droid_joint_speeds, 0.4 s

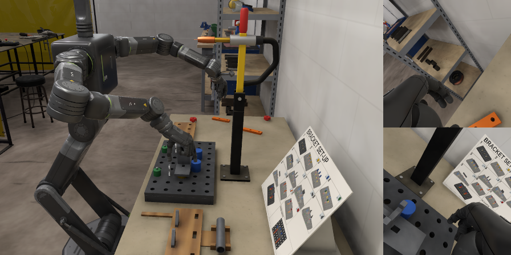R joints 82 72 -106 124 37 -55 70, 415 -291 102, 0 -1 -100, 100 3 0, 54, tips 15 1 124, 15 95 127, 6 44 75, -10 40 66, -22 39 60. L joints 88 48 -110 69 57 -72 101, 573 470 103, 0 2 -100, -38 -92 -2, 36, tips 15 -21 124, 24 -72 126, 6 -72 125, -10 -40 66, -21 -39 60. Torso joints 376. Base. Camera 519 -1345 670, -6 92 -39, 100 7 0

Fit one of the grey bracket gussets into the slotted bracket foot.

[-0.03, 0.16, 0.00, -0.11, 0.09, 0.24, -0.16, 0.72, 0.001, 0.040, 0.000, 0.000, -0.034, 0.000, 0.000, 0.000, 0.000, 0.000, 0.000, 0.000, 0.000, 0.000, 0.000, 0.00, 0.00, 0.00, 0.00, 0.00, 0.00, 0.00, 0.63, 0.000, 0.000, 0.000, 0.000, 0.000, 0.000, 0.000, 0.000, 0.000, 0.000, 0.000, 0.000, 0.000, 0.000, 0.000, 0.000, 0.000, 0.000, 0.000]
